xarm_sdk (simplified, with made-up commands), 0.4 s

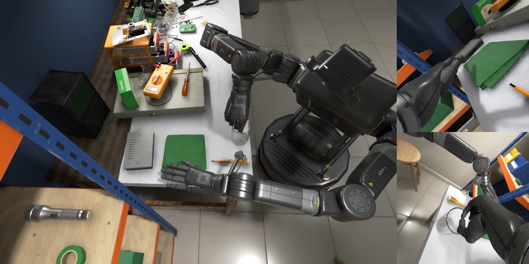R 486 -171 847, 1 0 -100, 82 57 1, 0, tips 18 36 106, 19 53 108, 6 44 66, -10 41 59, -22 41 53. L 735 -167 767, 18 -32 -93, -45 81 -37, 30, tips 56 -104 75, 27 -144 97, 4 -153 102, -18 -145 98, -39 -121 88. Camera 847 73 1530, -30 -42 -86, -74 67 -7
right.set_servo_cartesian([485.8, -171.2, 847.3, 179.6, 0.2, 124.9])
right.set_gripper_position(0)
right.move_thumb(18.0, 36.3, 106.3)
right.move_index(19.1, 53.0, 108.3)
right.move_middle(6.3, 44.3, 65.9)
right.move_ring(-10.0, 41.2, 58.5)
right.move_little(-21.5, 40.7, 53.1)
left.set_servo_cartesian([735.3, -166.9, 766.7, -158.5, 0.0, -151.1])
left.set_gripper_position(265)
left.move_thumb(55.9, -103.6, 74.9)
left.move_index(26.7, -143.6, 96.8)
left.move_middle(4.2, -153.4, 102.3)
left.move_ring(-17.7, -144.7, 97.8)
left.move_little(-39.2, -120.8, 88.0)

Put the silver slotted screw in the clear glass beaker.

right.set_servo_cartesian([485.9, -171.4, 847.3, 179.7, 0.2, 124.9])
right.move_thumb(18.5, 40.6, 104.1)
right.move_index(19.8, 48.8, 106.1)
right.move_middle(6.3, 44.4, 66.1)
right.move_ring(-10.4, 40.8, 58.4)
right.move_little(-20.8, 39.8, 53.4)
left.set_servo_cartesian([734.6, -165.1, 767.1, -158.5, 0.0, -151.1])
left.set_gripper_position(262)
left.move_thumb(55.5, -103.5, 74.2)
left.move_index(26.8, -142.9, 96.2)
left.move_middle(4.2, -153.3, 102.3)
left.move_ring(-17.6, -144.5, 98.0)
left.move_little(-39.8, -123.0, 85.1)
